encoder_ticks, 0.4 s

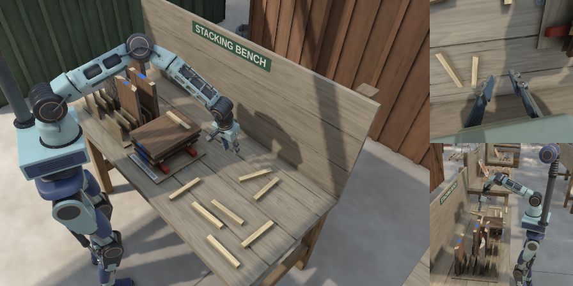R joints -5 66 -43 78 69 53 93, 655 -166 124, 25 13 -96, -44 90 1, 42. Torso joints 449. Base. Camera 142 -1068 1144, 31 65 -69, 90 -43 1
1990,2802,1558,2935,2837,2655,3109,42,449,0,0,2048

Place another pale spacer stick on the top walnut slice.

2053,2934,1519,2739,2847,2632,3433,42,449,0,0,2048
